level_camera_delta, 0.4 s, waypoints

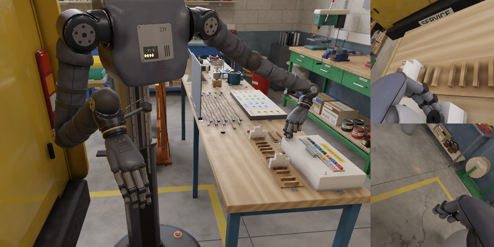R -124 422 548, 0 100 0, 56 0 -83, 96, tips 15 -12 123, 21 106 124, 4 106 125, -13 107 122, -28 104 102. L 493 578 1149, 1 100 0, 73 0 68, 16, tips 17 -31 124, 23 -61 125, 6 -62 125, -10 -43 56, -22 -42 51. Base. Camera 664, 0 41 91, 100 0 0

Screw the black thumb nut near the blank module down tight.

R501500499500500500500t500500500 L504499500501576501484t495477491i499509497m499510496r500501500l501500500 B500500499
